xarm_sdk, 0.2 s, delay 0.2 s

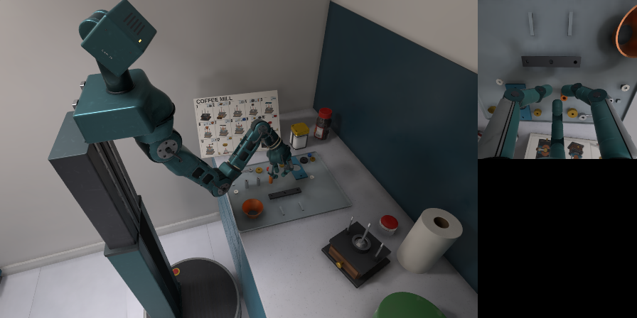R 500 132 111, 5 -2 -100, -88 47 -5, 19, tips 0 -18 151, 14 8 151, -16 9 151. Base. Camera 191 -666 991, 13 72 -68, 98 -21 -4
arm.set_servo_cartesian([500.3, 131.6, 110.6, -177.1, 0.1, -117.9])
arm.set_gripper_position(110)
arm.move_thumb(0.0, -18.2, 151.0)
arm.move_index(14.4, 8.3, 150.5)
arm.move_middle(-16.3, 9.4, 150.6)
base.move(0.0, 0.0, 0.0)

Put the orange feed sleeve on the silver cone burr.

arm.set_servo_cartesian([483.3, 179.5, 72.1, -180.0, -0.4, -113.9])
arm.set_gripper_position(152)
arm.move_thumb(0.0, -21.2, 152.1)
arm.move_index(18.7, 11.1, 152.2)
arm.move_middle(-18.8, 10.4, 151.9)
